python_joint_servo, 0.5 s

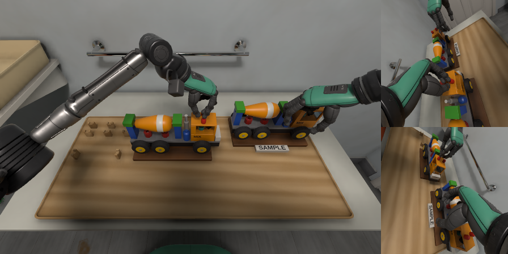R joints 60 88 -57 113 109 -56 -39, 439 -303 938, 1 -1 -100, 54 84 0, 50, tips 15 14 124, 23 79 125, 6 80 126, -10 40 66, -21 39 60. L joints 64 24 -54 97 71 -76 -16, 488 -33 934, 0 1 -100, -27 96 1, 3, tips 15 -37 125, 24 -53 126, 6 -56 126, -10 -41 66, -21 -39 60. Torso joints 245. Base. Head 0 43. Camera 135 0 1292, 64 0 -77, 0 -100 0
right.servo_j([1.053, 1.528, -1.002, 1.980, 1.900, -0.975, -0.685])
right.gripper.move(0.050)
right.move_thumb(0.015, 0.014, 0.124)
right.move_index(0.023, 0.079, 0.125)
right.move_middle(0.006, 0.080, 0.126)
right.move_ring(-0.010, 0.040, 0.066)
right.move_little(-0.021, 0.039, 0.060)
left.servo_j([1.112, 0.426, -0.951, 1.696, 1.231, -1.323, -0.277])
left.gripper.move(0.003)
left.move_thumb(0.015, -0.037, 0.125)
left.move_index(0.024, -0.053, 0.126)
left.move_middle(0.006, -0.056, 0.126)
left.move_ring(-0.010, -0.041, 0.066)
left.move_little(-0.021, -0.039, 0.060)
torso.move(0.245)
base.move(0.000, 0.000, 0.000)
head.move(0.001, 0.751)

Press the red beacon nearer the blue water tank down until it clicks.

right.servo_j([1.053, 1.527, -1.002, 1.979, 1.900, -0.975, -0.685])
left.servo_j([1.101, 0.424, -0.958, 1.689, 1.223, -1.309, -0.285])
left.gripper.move(0.000)
left.move_thumb(0.017, -0.056, 0.119)
left.move_index(0.022, -0.043, 0.122)
left.move_middle(0.005, -0.044, 0.122)
left.move_ring(-0.010, -0.041, 0.064)
left.move_little(-0.021, -0.040, 0.058)
head.move(0.002, 0.751)
